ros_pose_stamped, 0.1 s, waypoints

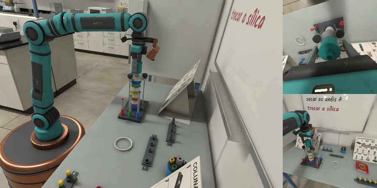R 699 1 280, 0 0 -100, 7 100 0, 79. Camera 855 -831 588, -12 87 -49, 98 18 7
pose: {position: {x: 0.6995, y: 0.0008, z: 0.2796}, orientation: {x: 0.037, y: 0.999, z: 0.002, w: 0.000}}
gripper: {position: 0.0795}

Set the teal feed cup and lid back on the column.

pose: {position: {x: 0.6994, y: 0.0010, z: 0.3309}, orientation: {x: 0.037, y: 0.999, z: 0.001, w: 0.001}}
gripper: {position: 0.0817}
